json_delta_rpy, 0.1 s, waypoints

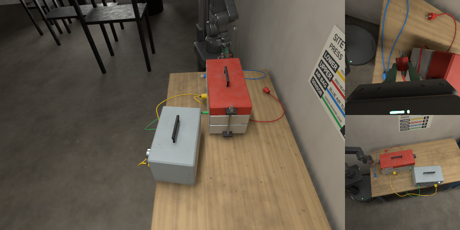R 395 -38 1031, 31 10 -95, 95 6 32, 29. Base. Camera 1535 -532 1800, -68 5 -73, 18 98 -10

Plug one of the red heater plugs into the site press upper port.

{"arm": {"position": {"x": -12.9, "y": -52.3, "z": -0.1}, "rotation": {"roll": 0.3, "pitch": -9.3, "yaw": -13.5}, "grip": 0.00}, "base": {"forward": 0.1, "left": 0.5, "turn_left": 0.0}}
